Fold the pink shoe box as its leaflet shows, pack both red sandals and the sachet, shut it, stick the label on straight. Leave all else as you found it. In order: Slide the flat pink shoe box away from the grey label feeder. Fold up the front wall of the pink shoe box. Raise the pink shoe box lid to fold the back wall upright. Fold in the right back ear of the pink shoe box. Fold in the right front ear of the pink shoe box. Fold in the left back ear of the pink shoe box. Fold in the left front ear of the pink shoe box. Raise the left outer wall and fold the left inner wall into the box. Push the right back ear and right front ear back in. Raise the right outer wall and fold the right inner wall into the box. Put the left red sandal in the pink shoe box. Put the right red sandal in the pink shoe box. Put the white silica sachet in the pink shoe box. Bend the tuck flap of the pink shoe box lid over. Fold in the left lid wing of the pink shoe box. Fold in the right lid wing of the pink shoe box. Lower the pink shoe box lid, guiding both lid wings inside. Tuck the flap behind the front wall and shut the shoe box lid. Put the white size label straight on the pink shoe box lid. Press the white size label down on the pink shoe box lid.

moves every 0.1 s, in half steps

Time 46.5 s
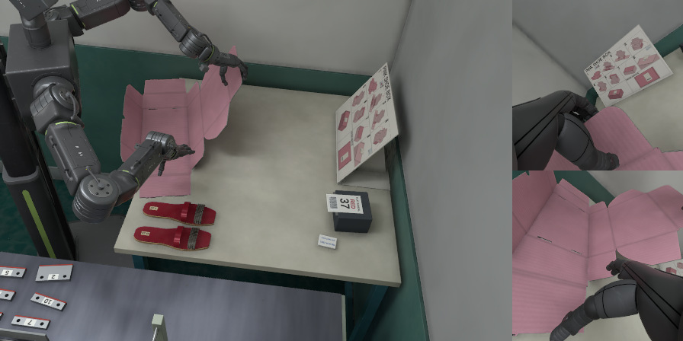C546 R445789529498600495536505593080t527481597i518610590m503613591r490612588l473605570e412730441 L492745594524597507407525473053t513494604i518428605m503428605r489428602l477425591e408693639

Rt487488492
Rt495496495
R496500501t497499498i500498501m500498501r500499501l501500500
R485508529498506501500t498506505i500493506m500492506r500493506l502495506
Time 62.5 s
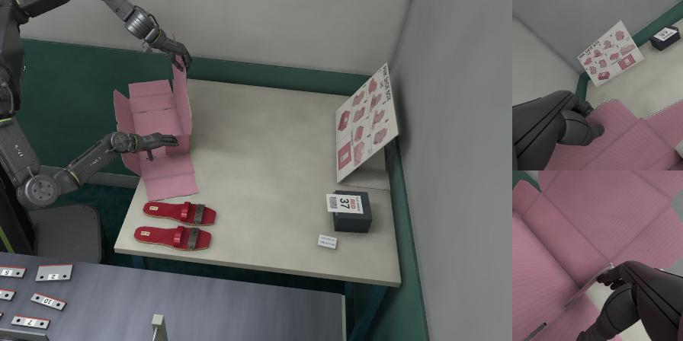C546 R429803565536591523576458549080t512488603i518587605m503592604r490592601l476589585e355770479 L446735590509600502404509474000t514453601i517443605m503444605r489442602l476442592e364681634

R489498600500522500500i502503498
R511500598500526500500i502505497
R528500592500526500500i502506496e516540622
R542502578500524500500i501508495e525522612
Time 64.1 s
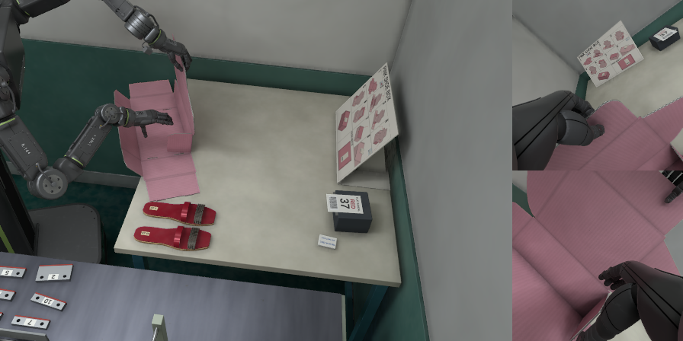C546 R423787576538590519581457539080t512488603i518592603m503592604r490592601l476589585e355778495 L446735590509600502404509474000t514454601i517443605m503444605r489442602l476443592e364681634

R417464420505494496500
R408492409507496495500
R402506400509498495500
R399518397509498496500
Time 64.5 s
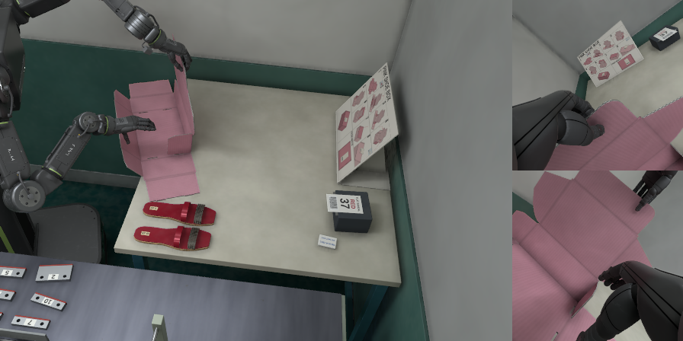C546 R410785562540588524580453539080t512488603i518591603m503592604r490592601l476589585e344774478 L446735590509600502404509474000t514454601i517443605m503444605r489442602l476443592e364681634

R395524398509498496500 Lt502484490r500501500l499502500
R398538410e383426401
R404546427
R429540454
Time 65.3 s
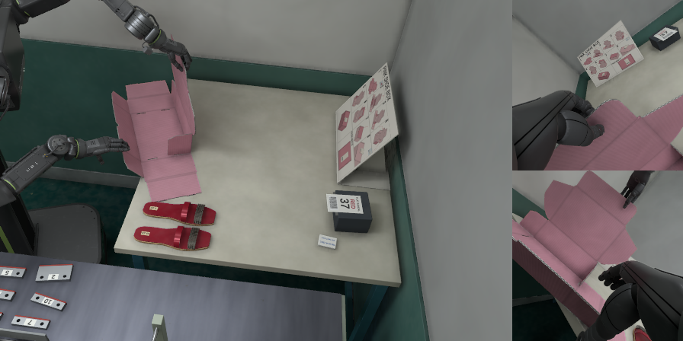C546 R392793546541587528578451538080t512488603i518591603m503592604r490592601l476589585e320761459 L446735590509600502404509474000t514453601i518443605m503444605r489443602l475444592e364681634

hold
R513506489500494500500t500503501i500497501m500497501r500497501l500497502
R528516479499486498500t500508502i500492502m500492501r500491501l500493504
R542522469499482498500t500512502i500489502m500488501r500488500l500491505
R547526465502480499500t500509501m500488500r500488500l501491504
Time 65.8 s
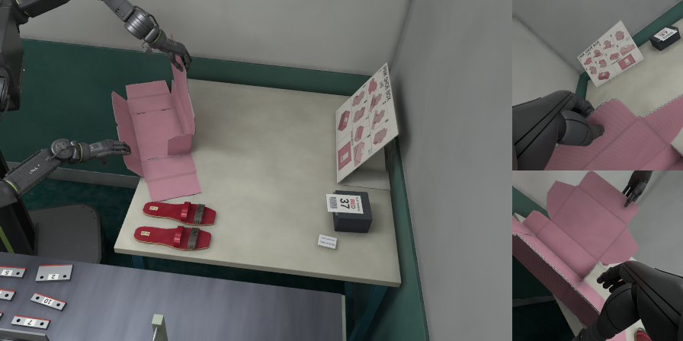C546 R395795544540587530576451542075t513496605i517583605m503584605r490583602l476583589e323757456 L446735590509600502404509474000t514453601i518443605m503444605r489443602l475444592e364681634

R544526469500482500500t500507500i500490500m500488500r500488500l501490503
R540526476500486500500t500510500i500488500m500488500r500488500l500490502
R534528489t500510500i500488500m500488500r500489500 Lt501485491l501501500
R530530499t500510500i500494500m500495500r500495500l500495500
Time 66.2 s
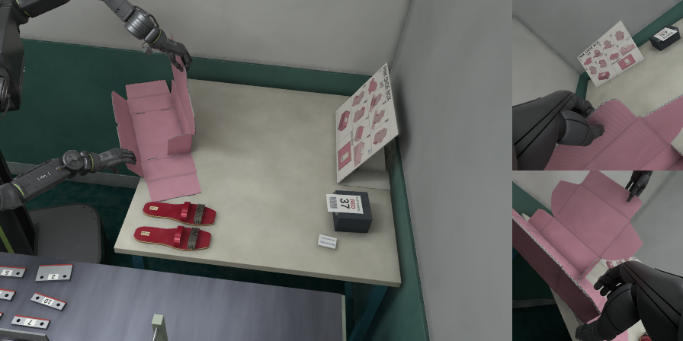C546 R402800540537587533572451548049t513507605i517569605m503568605r490568602l477570592e328754454 L446735590509600502404509474000t514453601i518443605m503444605r489443602l476444592e364681634

R528532507t500508500i500495500m500496500r500496500l500496500
R525532510t500503500i500496500
R525532510t500499500i500499500m500499500
R522532509t501510498i500494499m500496499
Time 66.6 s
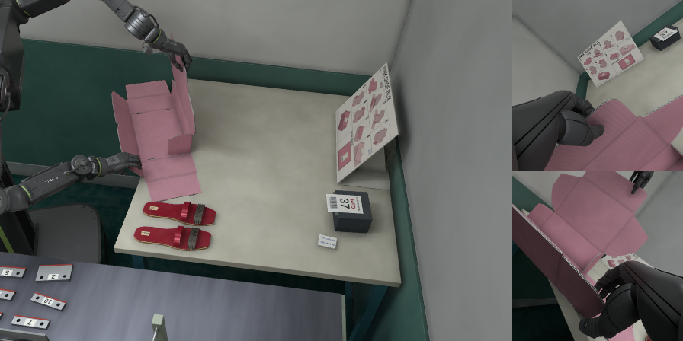C546 R406805541537587533572450548039t513513605i517565605m503565605r490564602l477567592e330758457 L446735590509600502404509474000t514453601i518443605m503444605r489443602l476444592e364681634

R522532509t500502500i500499500m500499500
R522530509
R517522506
hold
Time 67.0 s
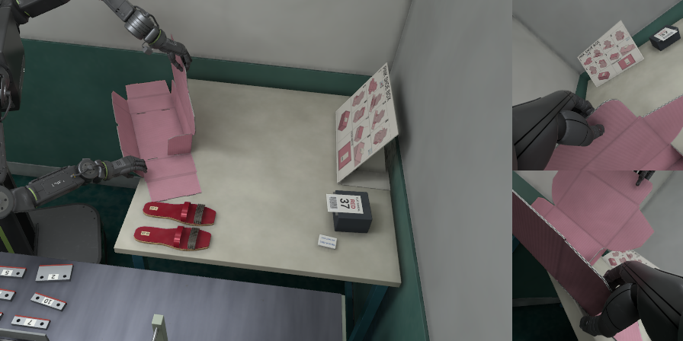C546 R410810542537587533572451548035t513516605i517563605m503563605r490564602l477566592e332761460 L446735590509600502404509474000t514453601i518443605m503444605r489443602l476444592e364681634

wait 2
R498500501
Ll499502500
Rt500503500i500497500m500497500r499497500l500498500
Rt500506500i500495500m500495500r499495500l500496500
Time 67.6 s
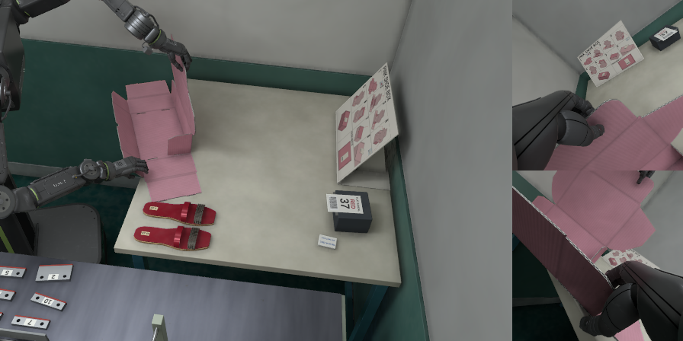C546 R410810542537587533572450548032t513517605i517562605m503562605r489562602l477565592e333762461 L446735590509600502404509474000t514453601i518443605m503444605r489443602l476444592e364681634

Ri500495500m500495500r500495500l500496500 Lr501503500l500500499
Rt500506500i500495500m500495500r500495500l500496500
Rt500505500i500495500m500495500r500495500l500495500
Rt500505500i500495500m500495500r500495500l500495500
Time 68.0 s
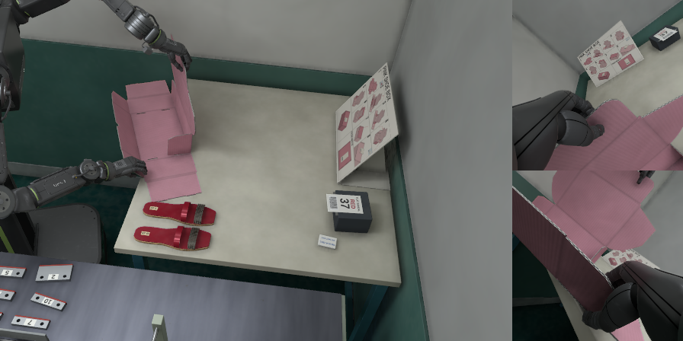C546 R410810542537587533572450548019t513524605i517555605m503555605r489556602l477559592e332762461 L446735590509600502404509474000t514453601i518443605m503444605r490444602l476444591e364681634

Rt500506500i500494500m500495500r500495500l500495500
Rt500506500i500494500m500495500r500495500l500495500 Lr500503499l500501500
Rt500506500i500494500m500495500r500495500l500494500
Rt500506500i500494500m500495500r500495500l500494500
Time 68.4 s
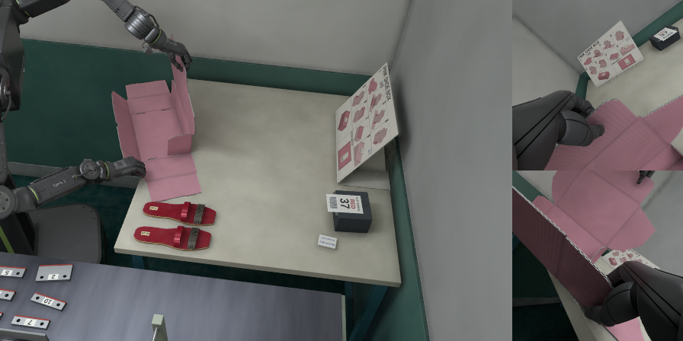C546 R410810542537587533572450548005t513531605i517548606m503549605r489550602l476553592e332762461 L446735590509600502404509474000t514453601i518443605m503444605r490444602l476444591e364681634

Rt500506500i500494500m500494500r500495500l501494500
Rt500506500m500494500r500495500l501494500
Rt500504499m500499500r500493500l500493500
Rt501514494i499491496m501499498r500494500l500493500
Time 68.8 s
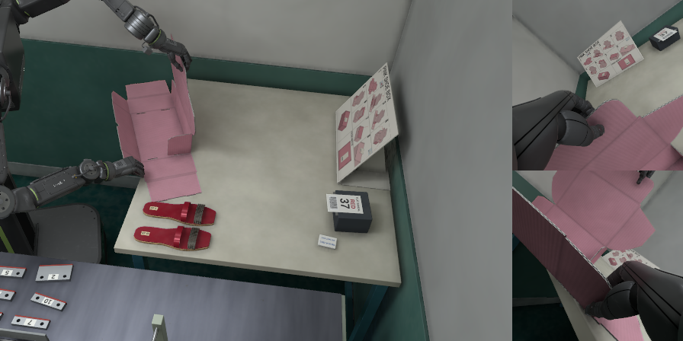C546 R410810542537587533572450548000t513533606i518547607m503545606r489542603l476545592e332762461 L446735590509600502404509474000t514453601i518443605m503444605r490444602l476444591e364681634

Rt502525488i499485493m501496497
Rt503530483i499481491m501493496
Rt503528485
Ri498480490r500499500
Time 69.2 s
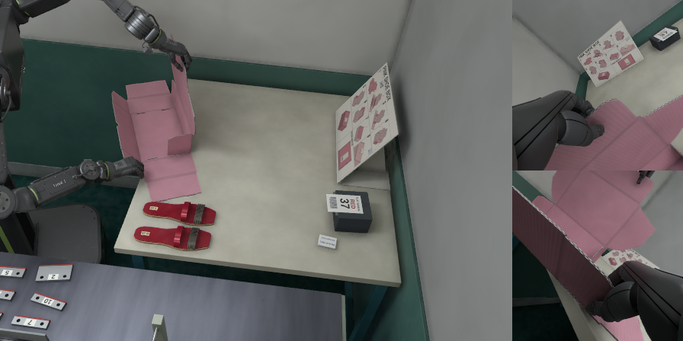C546 R410810542537587533572450548000t513536604i517547606m504545605r489540602l477541592e332762461 L446735590509600502404509474000t514453601i518443605m503444605r490444602l476444591e364681634

hold
hold
hold
Re485514510
Re472524517
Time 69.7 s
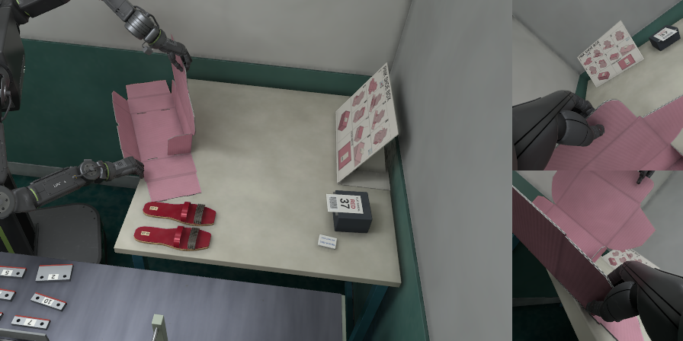C546 R410810542537587533572450548000t514536604i519547606m504544605r489539602l477541592e332762461 L446735590509600502404509474000t514454601i518443605m503444605r490444602l476444591e364681634

Re464532522
Re464532524
Re465532526
Re471526524
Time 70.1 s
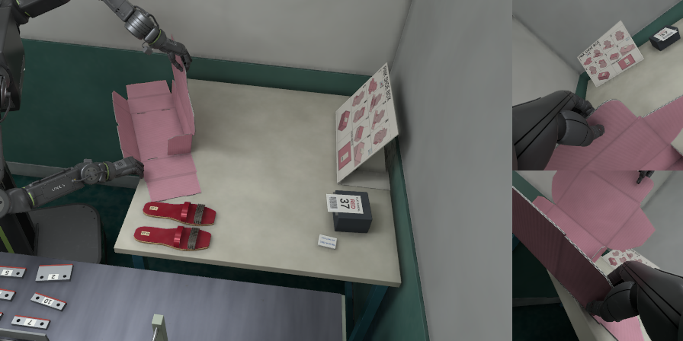C546 R410810542537587533572450548000t514536604i519547606m504544605r489539602l477541592e326767465 L446735590509600502404509474000t514454601i518443605m503444605r490444602l476444591e364682634

hold
hold
hold
hold
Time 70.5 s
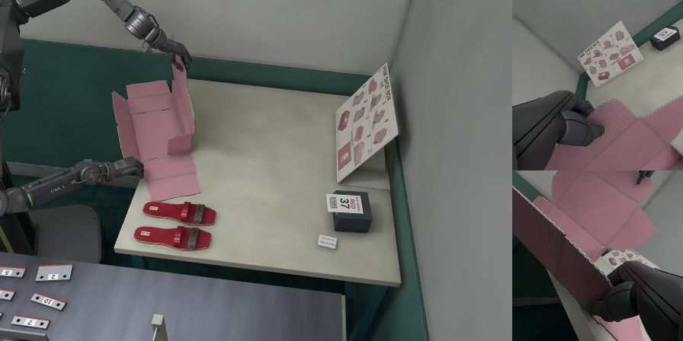C546 R410810542537587533572450548000t514536604i519547606m504544605r489539602l477541592e324769467 L446735590509600502404509474000t514454601i518443605m503444605r490444602l476444591e364681634

hold
R487500511500506500500
R476500522499512498500
R469498531499514498500
R472494532496510500500
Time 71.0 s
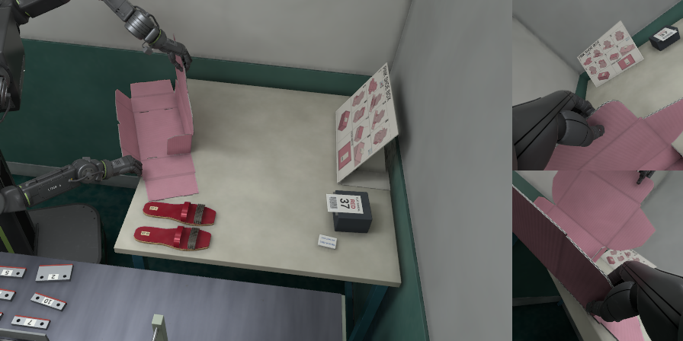C546 R408811545539586532574450545000t514536604i519547606m504544604r489539602l477541592e318773472 L446735590509600502404509474000t514454601i518444605m503444605r490443602l476443592e364681634

R488488530490498502500
R505480526484484502500
R522476524478470504500
R529474519476464505500
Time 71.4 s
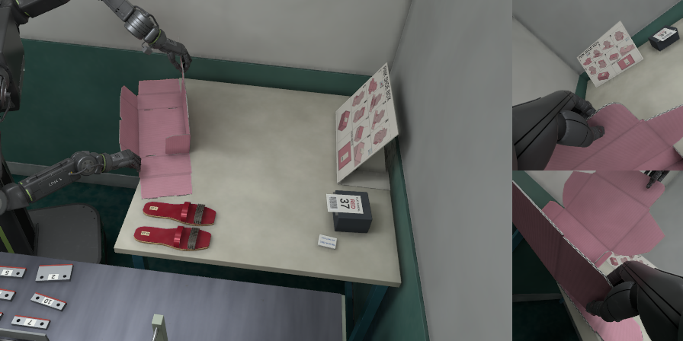C546 R408808549537589527572454551000t514535604i519546606m504544604r489539602l477541592e322774472 L446735590509600502404509474000t513455601i518445604m503444605r490443602l476442592e364682634

R524480512481472505500
Lt502483490i499508497m501510496r499504499l501503500
hold
hold
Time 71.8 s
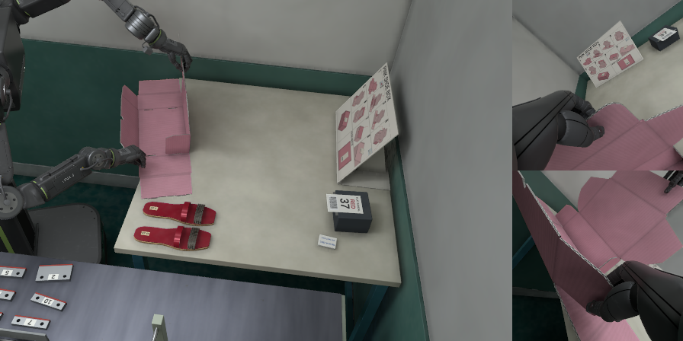C546 R411806550532592524566460563000t514535604i519546606m504545605r489539602l477541592e335768467 L446735590509600502404509474000t513455601i517445604m503444605r489442602l476441592e364681634

R498498501500498500500
R498498501
hold
R500496504500498500500
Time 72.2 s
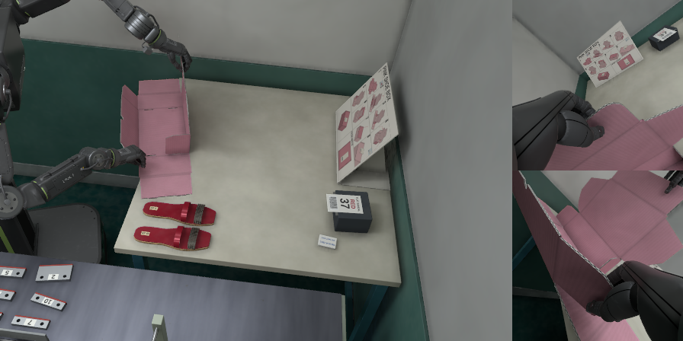C546 R411806550532592524566460564000t514535604i519546606m504545605r489539602l477541592e335767467 L446735590509600502404509474000t513455601i517445604m503444605r489442602l476441592e364681634

R509492514494486502500
R520488525488474507500
R530484534481464512500
R535484536479458512500 Lt503482490
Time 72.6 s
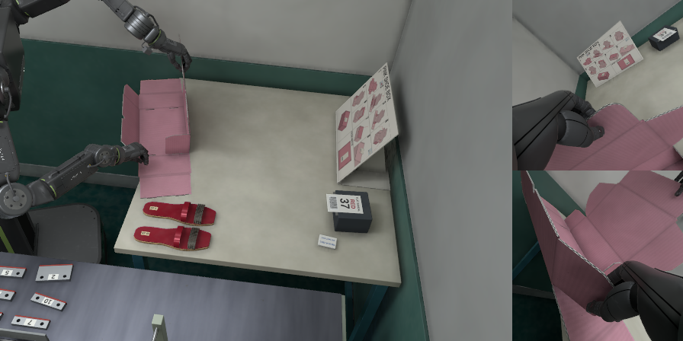C546 R413805553528593523559465572000t514535604i519546606m504545605r489539602l477541592e345763466 L446735590509600502404509474000t513455601i517445604m503444605r488442602l476441592e364682634

R533484537478456510500
R527486539479454508500
R522488541482454504500
R519490544484454504500
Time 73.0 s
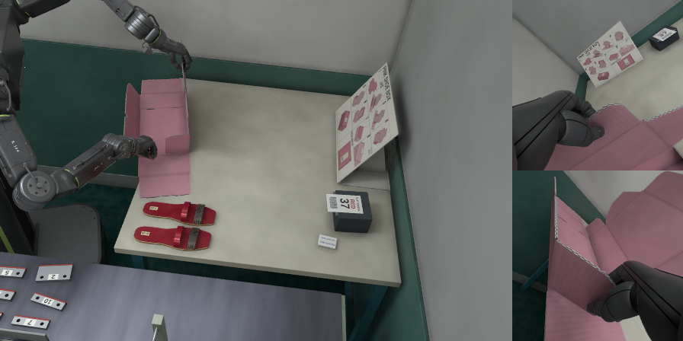C546 R418803558518597517541477588000t513536604i519545606m504546605r489539602l477541592e361755469 L446735590509600502404509474000t513455602i517445604m503444605r488442602l476441592e364681634

R515490546485452501500
R511492547485452501500
R505494547487452499500
R501498547489452498500t505527486m500490495
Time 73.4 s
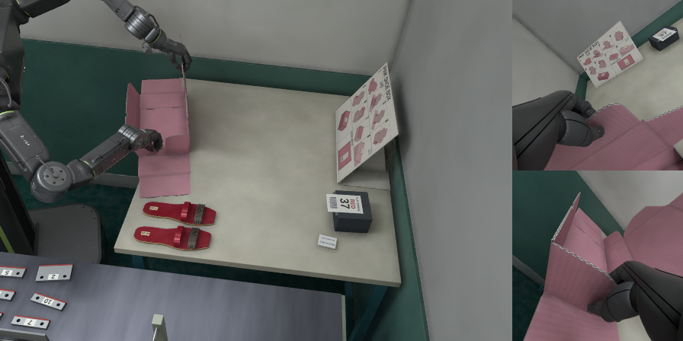C546 R420802565514598513518484597000t512536604i519545606m504547605r489539602l477541592e371753476 L446735590509600502404509474000t513455602i517445604m503444605r488442602l476441592e364681634

R501502547489452498500 Lt504482489r501504499l500503500
R504508544493452503500
R511518534500460511500
R517524523509468518500
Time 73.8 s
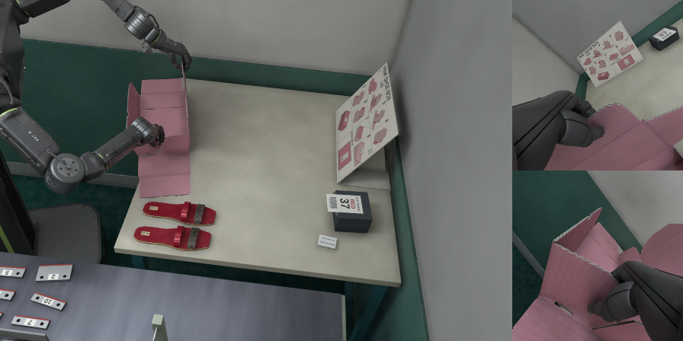C546 R421803572510599512492489599000t512536604i519545605m505547605r489539602l477541592e377754485 L446735590509600502404509474000t513455601i517445604m503444605r489442602l476441592e364681634

R516522513511482517500t507526486m499488494
hold
hold
R501500502500500500500
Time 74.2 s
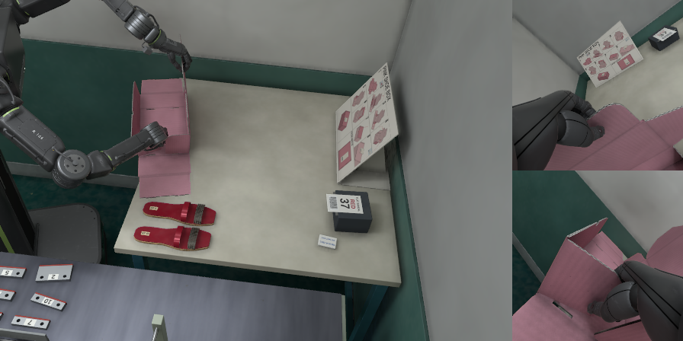C546 R422806573501599517485483598000t512536604i519544605m501547606r489539602l477541592e378756490 L446735590509600502404509474000t513455601i517445604m504444605r489442602l476441592e364681634

hold
hold
R501500504501502502500 L489506500499498498500
R503502503501506504500 L480506497500498494500
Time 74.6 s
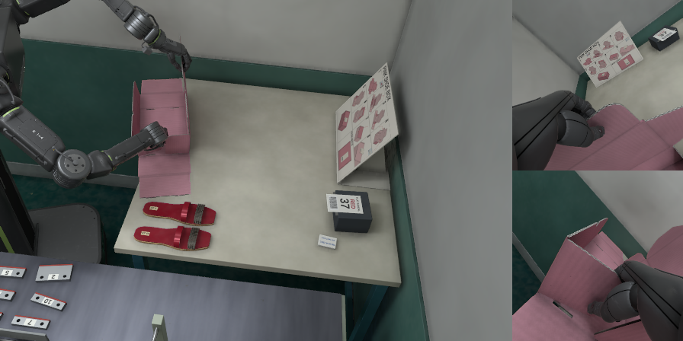C546 R422806573500599517485484598000t512536604i519544605m501547606r489539602l477541592e379756490 L446735590509600502404509474000t513455601i517445604m504444605r489442602l476441592e364681634

R504504505502508506500 L471506498501498491500
R504504505501508508500 L471506496501500491500
R506506504502506510500 L476504498
R505508502500504513500 L482504498
